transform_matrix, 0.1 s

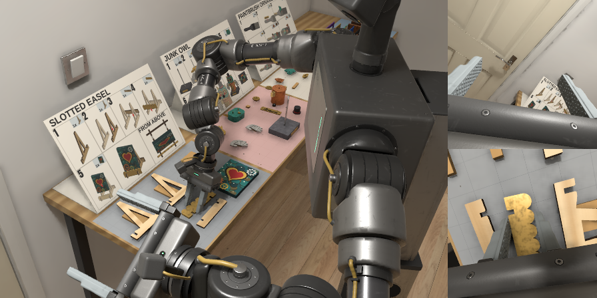R 424 -78 865, 18 30 -94, 85 -52 0, 34. L 462 457 1326, 90 -42 -7, -35 -83 43, 110. Base. Camera 276 853 1791, 6 -79 -61, -100 -9 3
right matrix: 0.488 0.854 0.182 0.424 0.800 -0.521 0.298 -0.078 0.349 0.000 -0.937 0.865; gripper: 0.034
left matrix: 0.238 -0.354 0.904 0.462 0.362 -0.832 -0.421 0.457 0.901 0.428 -0.070 1.326; gripper: 0.110
base: 0.000 0.000 0.000

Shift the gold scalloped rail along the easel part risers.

right matrix: 0.488 0.854 0.182 0.424 0.800 -0.520 0.299 -0.078 0.350 0.000 -0.937 0.870; gripper: 0.000
